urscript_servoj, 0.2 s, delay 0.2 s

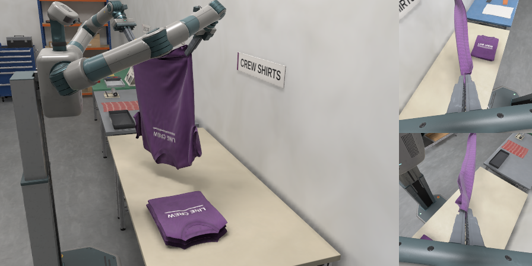R joints 115 27 -92 55 -35 105 -78, 642 -136 1524, -32 56 -77, 87 50 0, 4. L joints 136 67 -91 125 -53 72 6, 441 207 1524, 32 -56 -76, -87 -50 0, 3. Torso joints 922. Base. Camera 111 -1885 1750, 30 89 -33, 95 -32 1
servoj([2.0052, 0.4797, -1.6134, 0.9607, -0.6086, 1.8377, -1.3529]) # right
rq_move(248) # right
servoj([2.3777, 1.1651, -1.5875, 2.1870, -0.9335, 1.2494, 0.1116]) # left
rq_move(249) # left
set_torso([0.922])
set_base([0.000, 0.000, 0.0000])

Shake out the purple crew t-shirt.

servoj([2.0035, 0.4768, -1.6134, 0.9326, -0.6160, 1.8583, -1.3693]) # right
rq_move(246) # right
servoj([2.3807, 1.1904, -1.5781, 2.1872, -0.9197, 1.2743, 0.0955]) # left
rq_move(246) # left
set_base([0.000, 0.000, 0.0004])
